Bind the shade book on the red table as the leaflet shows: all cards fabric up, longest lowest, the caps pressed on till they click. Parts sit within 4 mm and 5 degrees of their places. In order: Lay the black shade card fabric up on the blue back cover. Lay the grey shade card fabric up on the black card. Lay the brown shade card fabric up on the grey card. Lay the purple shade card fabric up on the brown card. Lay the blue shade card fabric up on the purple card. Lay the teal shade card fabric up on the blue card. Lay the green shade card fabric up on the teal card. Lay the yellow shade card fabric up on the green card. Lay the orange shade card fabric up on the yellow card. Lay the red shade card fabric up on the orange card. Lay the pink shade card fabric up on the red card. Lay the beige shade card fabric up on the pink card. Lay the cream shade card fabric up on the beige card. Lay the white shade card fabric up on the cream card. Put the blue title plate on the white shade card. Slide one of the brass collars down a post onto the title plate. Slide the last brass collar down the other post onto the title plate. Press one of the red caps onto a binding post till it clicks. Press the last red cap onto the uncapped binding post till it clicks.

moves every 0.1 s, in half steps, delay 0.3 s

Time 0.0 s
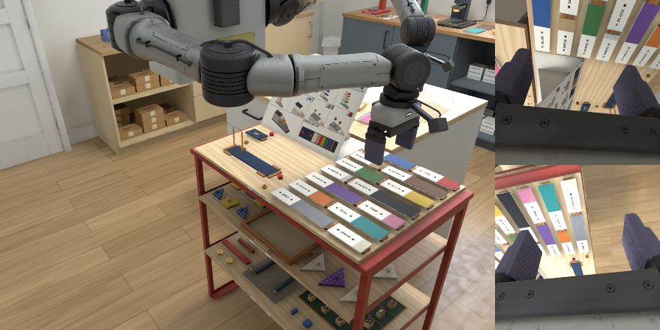C530 R571602439500600500421500439094e489554433 L616609541500600500421500439094e605529615

hold
R500496500 L500496500
R500482500e500482500 L500482500e500482500
R500466500e500466500 L500466500e500464500
R502454498e500456500 L502454500e500458502
R500448500e500452500 L500448500e498458504
R500450500e500452500 L500450500e498456502
R500460500e500460500 L500460500e500460500
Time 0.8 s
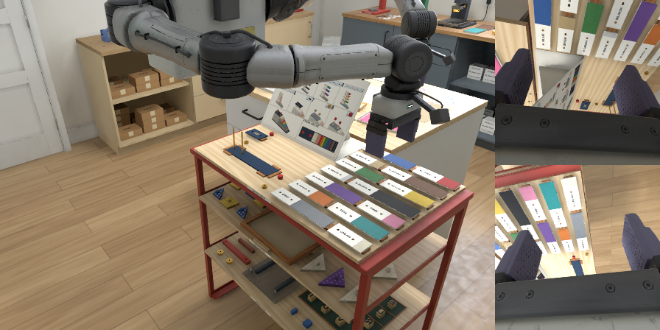C530 R571595439500600500421500439094e489548433 L616602541500600500421500439094e605523615

R500464500e500464500 L500464500e500462500
R500466500e500464500 L500466500e500464500
R500466500e500466500 L500466500e500464500
R500472500e500468500 L500472500e502464498
R500484500e500478500 L500484500e504472496
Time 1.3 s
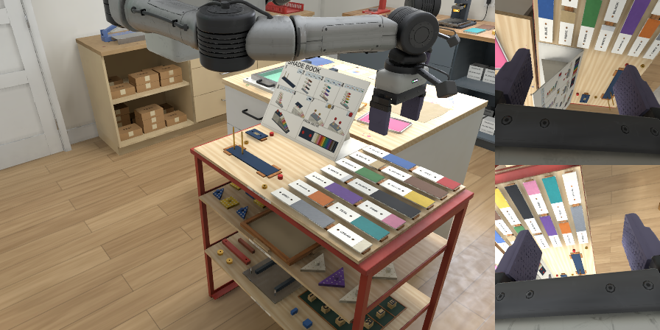C530 R571583439500600500421500439094e489536433 L616590541500600500421500439094e605512616

hold
hold
hold
R500498500
hold
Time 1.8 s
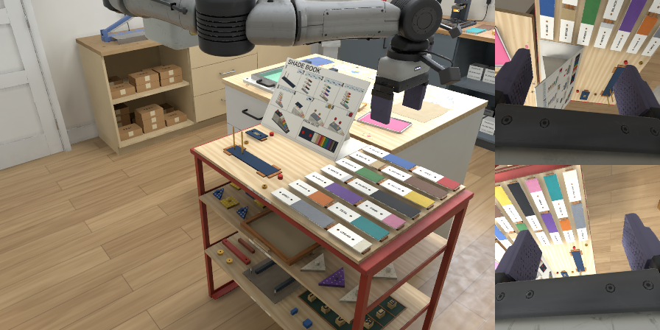C530 R571580439500600500421500439094e489532433 L616587541500600500421500439094e605506615

B500500497
B501500490
B502500480
B502500470
B503500461
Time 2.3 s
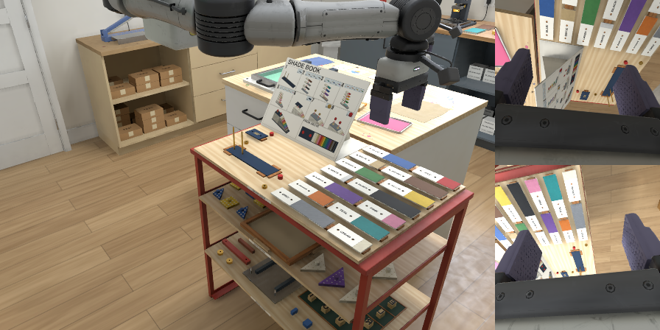C530 R570579438500600500420500440094e489532433 L616586540500600500420500440094e605506615

B504500453
B504501446
B505501439
B505500433
B506501429
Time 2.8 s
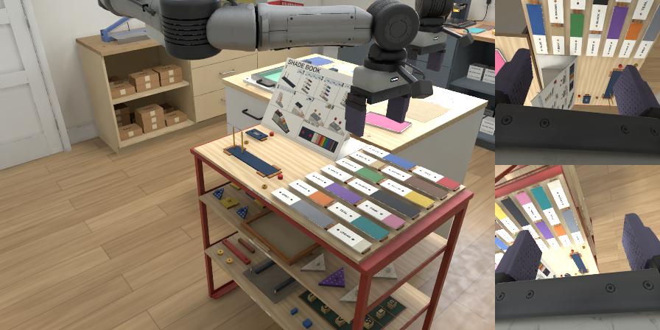C530 R552579421500600500411500454094e470532429 L614586515500600500411500454094e616506589

B506502425
B506502422
B506503420
B506503421
B506503422
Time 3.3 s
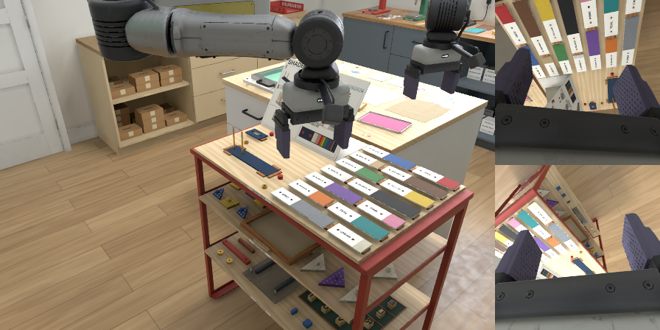C530 R516579401500600500402500480094e440532431 L602586474500600500402500480094e624506545

B505504424
B505504427
B505503432
B504503437
B502503443
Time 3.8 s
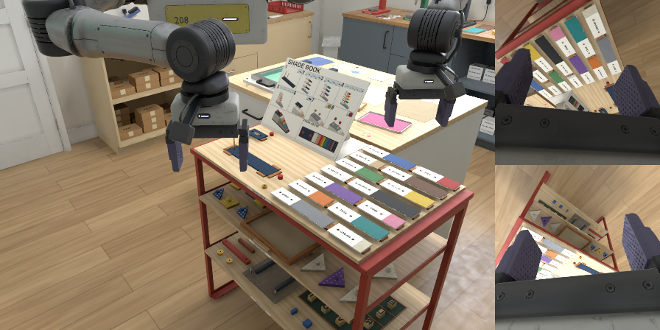C530 R478579392500600500400500507094e416532440 L580586439500600500400500507094e621506506

B502503450
B502502458
B502502467
B501502476
B501501486
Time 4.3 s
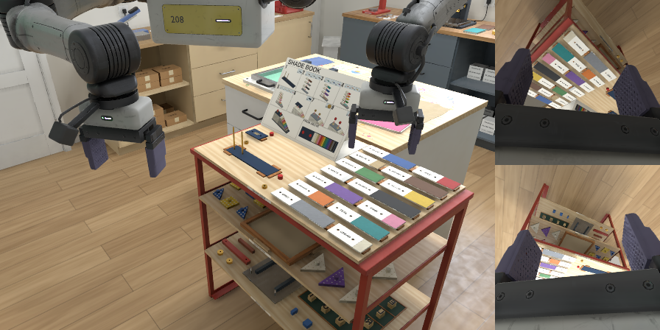C530 R445579393500600500405500530094e393532457 L555586415500600500405500530094e609506466

hold
hold
hold
hold
hold
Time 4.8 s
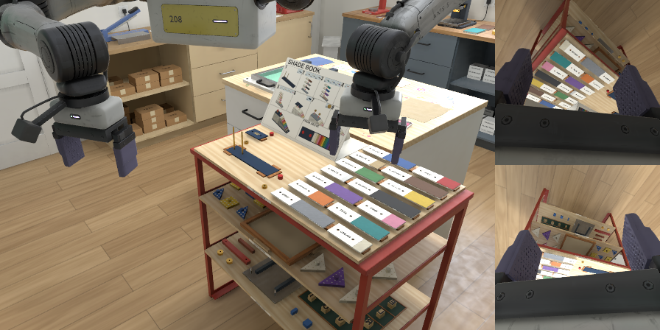C530 R438579394500600500406500535094e389532460 L549586411500600500406500535094e605506459

hold
hold
L502502502
L506506504
L510512507502498498500
L515516511e506508508
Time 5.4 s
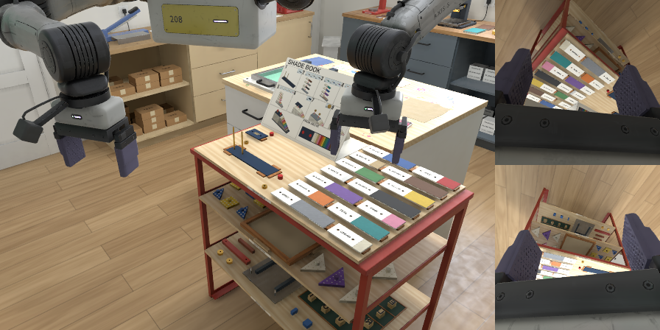C530 R438579394500600500406500535094e389532460 L549586411500600500406500535094e605506460

L519522517502498498500e511514513
L523530521502496498500e515522519
L523536525502496498500
L522540529504498498500
L520546535506498498500e515534519
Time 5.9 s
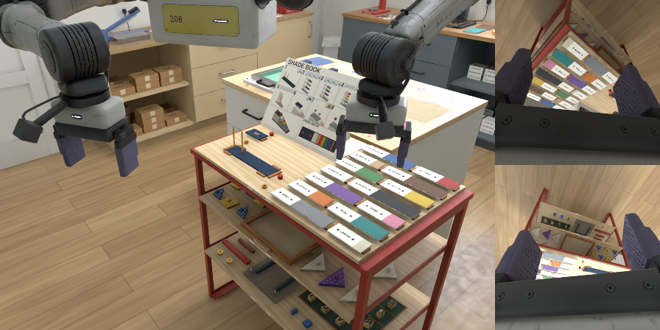C530 R438579394500600500406500535094e389532460 L553591414502600501406501533094e607509462

L516552539506498498500e515548521
L508558544506500498500e513550519
L499560546506502498500e509554516
L491562549506504500500
L481564551506508502500
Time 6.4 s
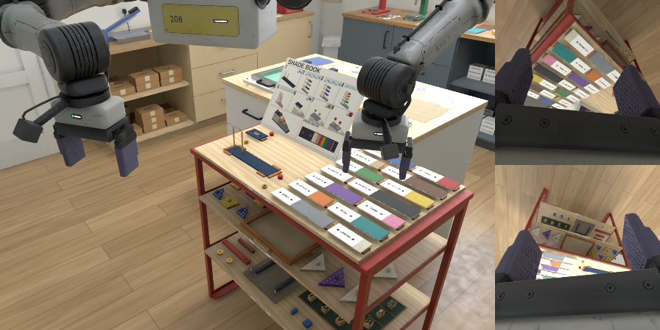C530 R438579394500600500406500535094e389532460 L558604423503600506405501531094e612519467

L469564554506510502500e499570510
L459564554506512504500e488558493
L449560551504516504500e485558489
L443556553504518504500e481564489
L437552554504520504500e477564485
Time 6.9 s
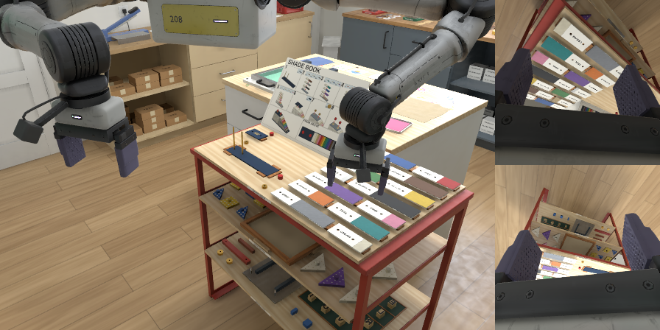C530 R438580395500600500406500535094e389532460 L553621437503599511407499537094e613536471

L433544548502522506500e471560480
L431538546500524506500e467556476
L433532546500526504500e462552472
L434526542498528504500e460546468
L438520538496528504500e460538464
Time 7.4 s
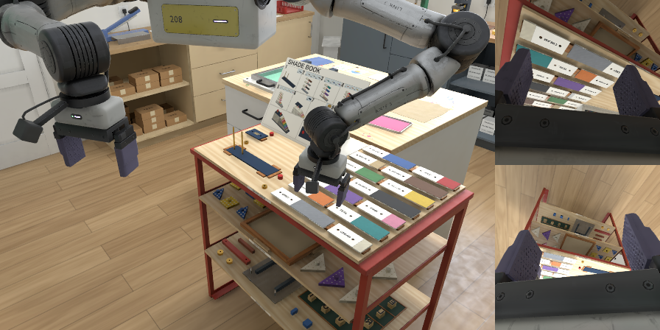C530 R438579394500600500406500535094e389532460 L534637453501599514418493556094e605556466

L444516535494526504500e458530462
L450512533494526504500e458524464
L456510529494526504500e458520464
L461506524494526502500e460516466
L467504522494524502500e462512468
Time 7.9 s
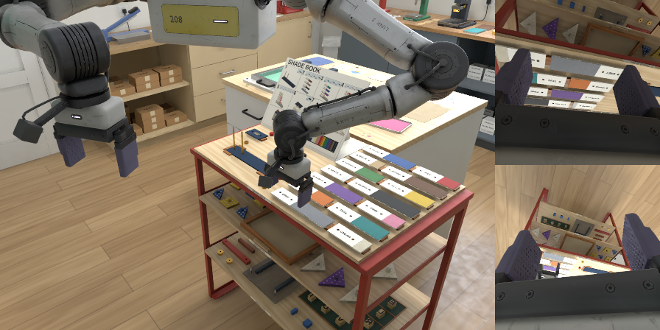C530 R438579394500600500406500535094e389532460 L519642462501600510433493574094e596565458

L473502518494520502500e466508472
L479502515494518500500e470506474
L485502513494516500500e473502478
L488500509496512500500e479500481
L492500504498510500500e485500487
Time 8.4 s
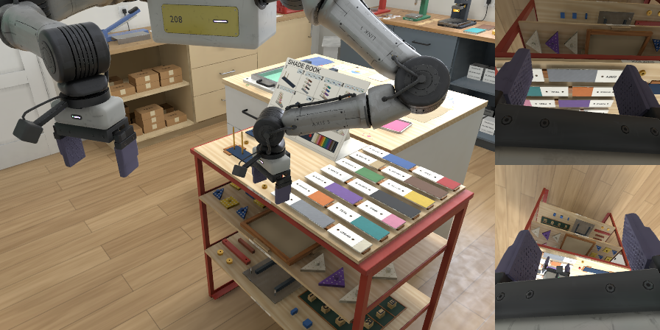C530 R438579395500600500406500535094e389532460 L509643469500600503453498588094e584569448

L494500504498508500500e489500491
Le494500494
hold
L500500500
hold
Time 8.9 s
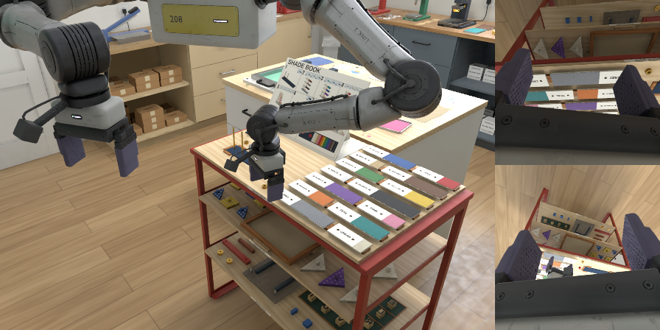C530 R438579394500600500406500535094e389532460 L507643471500600500461500592094e580569444

hold
L493500510500504500473
L485500525500508500500
L475502550500516500500
L468502570500524500500
L469500588500530500500
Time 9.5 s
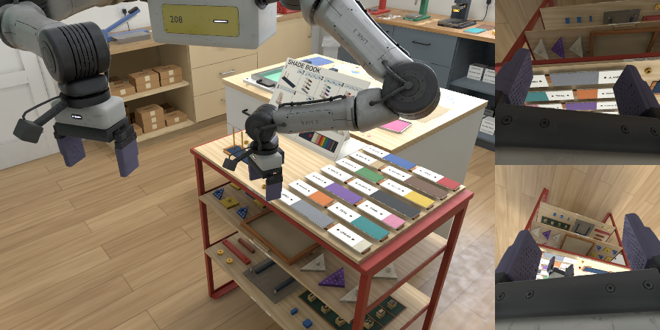C530 R438579394500600500406500535094e389532460 L506643472500600500463500593094e579570444

L474500598500534500500e437558512
L480500603500534500500e433560518
L484500605500534500500e433562526
L490500607500536500500e436564536
L494502605500536500500e436562544
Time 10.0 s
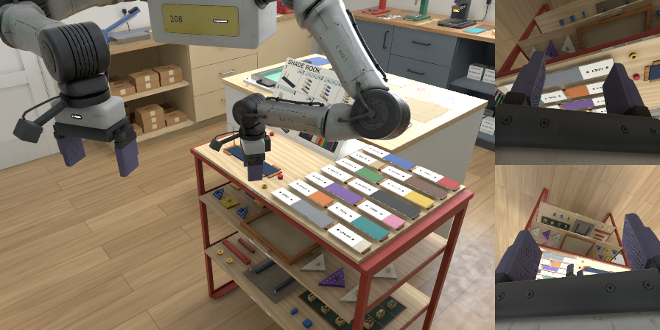C530 R438579394500600500406500535094e389532460 L498644497500600500492500600067e562587447

L496502604500534500500e435558550
L500500606502534500500e435554556
L502500606502536500500e438552564
L502500606500534500500e438548570
L502500606500534500500e436542576
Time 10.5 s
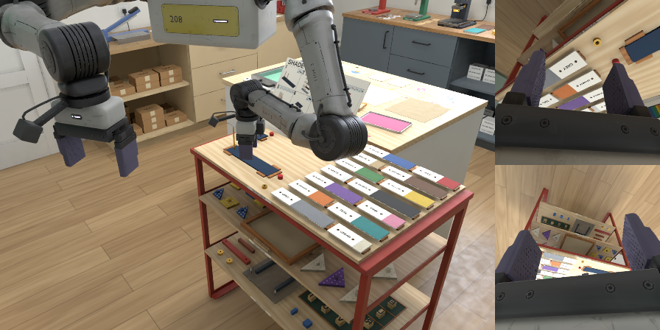C530 R438579394500600500406500535094e389532460 L497644526500600500525500597067e544603460

L502500604500534500500e438538580
L502502604500536500500e443532583
L502502606502536500500e463528594
L502502606502534500500e496524608
L502504602500532500500e520518613
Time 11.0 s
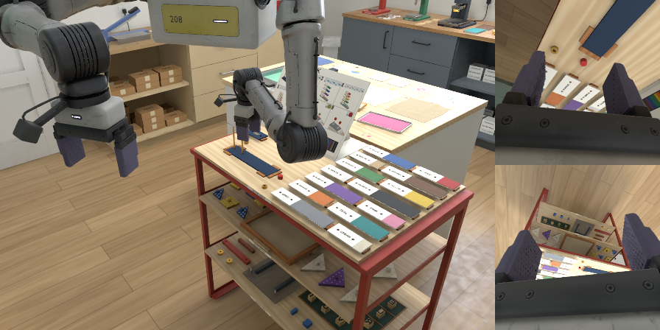C530 R438579394500600500406500535094e389532460 L498644556499600499556501583067e527615481

L503516592500530500500e528510601
L502530574500526500500e527502579
L501532544500516500500e529498550
L501528518e532498526
L502518502e520500507
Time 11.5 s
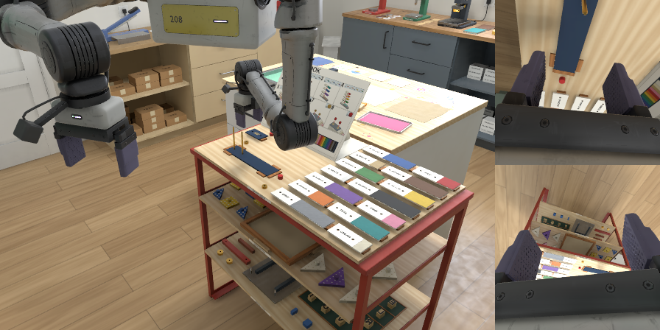C530 R438579395500600500406500535094e389532460 L498648582500600499578501563067e530619509

Le508500500
hold
hold
L510502493e516498495
L521504483e535496490
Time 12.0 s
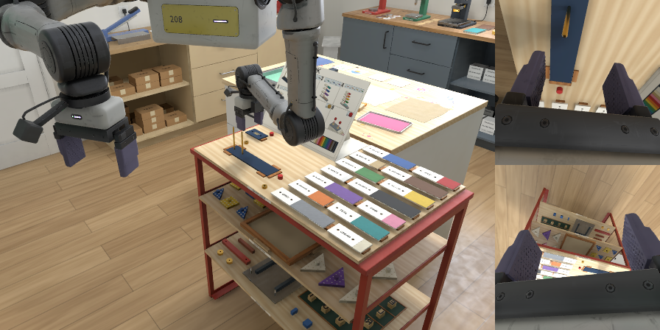C530 R438579394500600500406500535094e389532460 L498652584499600500580501561067e535618512

L542506470e565492480
L560510457e595484473
L575512446e618472469
L581514441e628456469
L583514439500500500500e626446469
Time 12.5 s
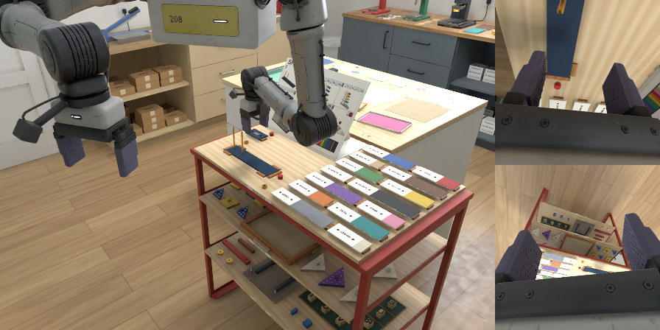C530 R438579395500600500406500535094e389532460 L507653578500600500579500561067e549616508

L583514439e604444456
L583514439e591440451
L583514437e588434455
L585514439
L583514441
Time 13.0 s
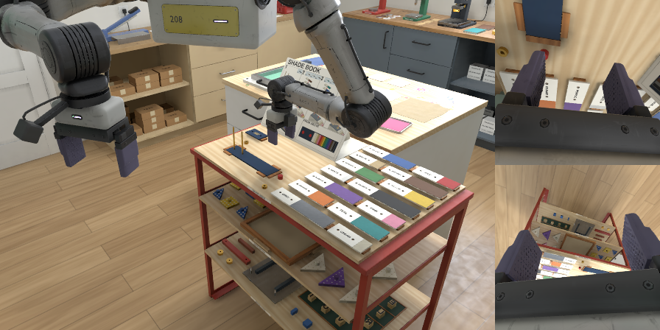C530 R438579394500600500406500535094e389532460 L529657561500600500579500561067e580602497

L581514439e566422464
L583514439e562416470
L585514439
L583514437
L583514439
